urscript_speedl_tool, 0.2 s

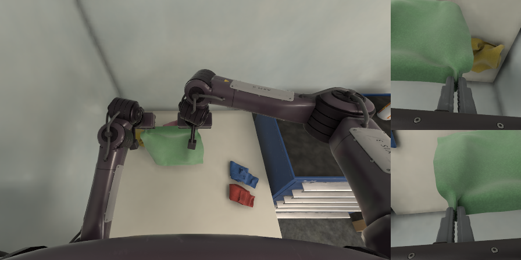R -2 567 418, 0 91 41, -100 0 1, 4. L -193 567 417, 0 91 41, -100 0 0, 5. Base. Head 0 54. Camera 1643, 0 82 58, 100 0 0

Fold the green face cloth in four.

speedl(in_tool([0.066, -0.003, 0.052, -0.01, 0.14, -0.04]), a=5) # right
rq_move(255) # right
speedl(in_tool([0.061, 0.002, 0.054, 0.00, 0.12, 0.00]), a=5) # left
rq_move(240) # left
set_base([0.000, 0.000, 0.00])
set_head([0.00, 0.00])
